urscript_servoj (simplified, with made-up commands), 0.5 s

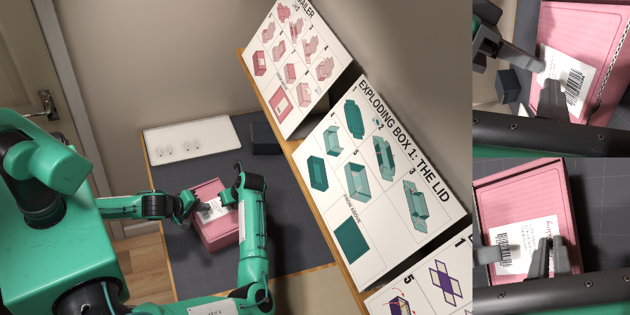R joints 55 2 -71 73 72 -75 -27, 548 167 92, -16 42 -89, 98 1 -18, 7. L joints -11 19 -29 130 -21 -66 -52, 473 170 107, 82 2 -58, -58 0 -82, 0. Torso joints 732. Base. Camera 141 -590 1335, 32 56 -76, 89 -46 4
right: servoj([0.9590, 0.0363, -1.2441, 1.2708, 1.2527, -1.3157, -0.4675])
right: rq_move(239)
left: servoj([-0.1880, 0.3401, -0.4990, 2.2729, -0.3665, -1.1583, -0.9029])
left: rq_move(255)
set_torso([0.732])
set_base([0.000, 0.000, 0.0000])

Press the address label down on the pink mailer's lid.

right: servoj([0.9535, 0.0329, -1.2491, 1.2566, 1.2513, -1.3128, -0.4747])
right: rq_move(236)
left: servoj([-0.1223, 0.3298, -0.4897, 2.1572, -0.3334, -1.1019, -0.8955])
set_base([0.000, 0.000, 0.0002])
